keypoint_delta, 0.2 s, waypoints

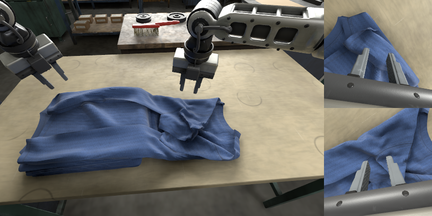R 86 324 370, -1 99 12, 97 4 -25, 33. L -320 293 370, -1 97 24, 70 -16 69, 35. Base. Head 0 49. Camera 1254, 0 75 66, 100 0 0

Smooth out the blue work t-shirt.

R490511510494500500506500504 L503506512509501493491498500 B500500500
